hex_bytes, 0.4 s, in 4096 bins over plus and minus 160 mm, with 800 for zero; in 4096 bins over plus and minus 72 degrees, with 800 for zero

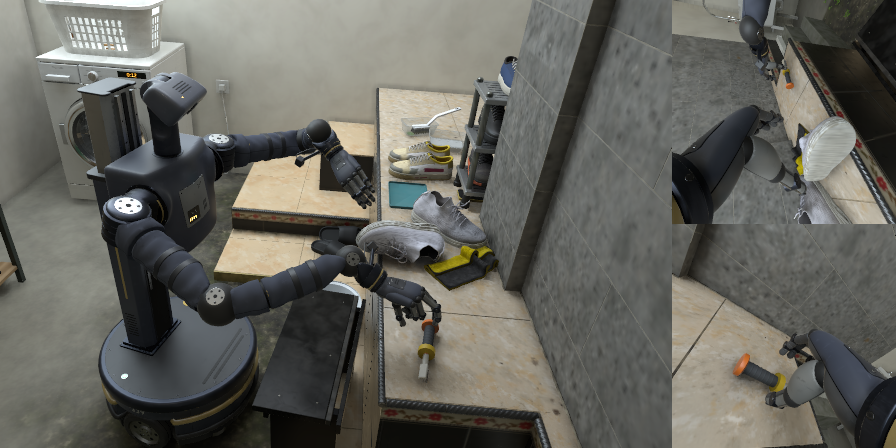R 246 812 893, 41 90 -15, 85 -43 -29, 66, tips 15 5 126, 24 83 125, 6 87 125, -10 40 66, -22 39 60. L 116 694 1293, 67 73 9, -13 -1 99, 96, tips 15 12 123, 21 -106 124, 4 -107 125, -12 -107 122, -27 -101 104. Base. Camera 1564, 3 53 85, 100 -6 0

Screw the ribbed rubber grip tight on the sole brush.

82080183975A68C7F48B48018BB8018007A98018007A1801800800800800800800800800800800800800000800800800800800800800800800800800800800800800800800800
